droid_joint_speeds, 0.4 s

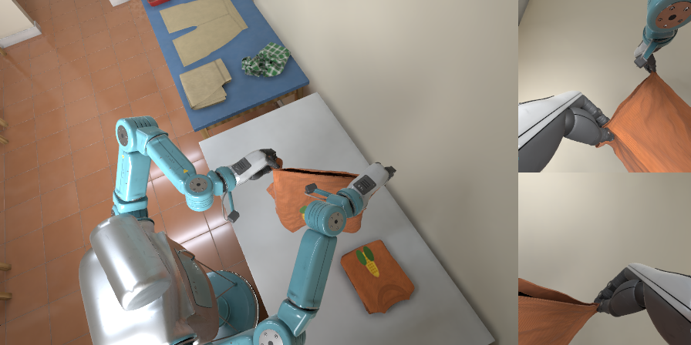R joints 123 16 -87 54 -120 51 -136, 732 -110 1389, 62 8 -78, 77 8 63, 0, tips 12 44 124, 21 47 125, 5 51 126. L joints 152 20 -102 102 68 -86 91, 516 65 1386, 60 9 -80, -78 -14 -61, 0, tips 13 -41 125, 22 -50 126, 3 -52 126. Torso joints 323. Base. Camera 374 -310 2118, 12 46 -88, 87 -47 -12

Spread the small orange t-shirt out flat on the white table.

[-0.02, -0.10, -0.03, -0.18, -0.05, -0.06, -0.01, 1.00, 0.000, 0.000, 0.000, 0.000, 0.000, 0.000, 0.000, 0.000, 0.000, 0.01, -0.15, 0.02, -0.09, 0.03, -0.10, 0.04, 1.00, 0.000, 0.000, 0.000, 0.000, 0.000, 0.000, 0.000, 0.000, 0.000, 0.000, 0.000, 0.000, 0.000]
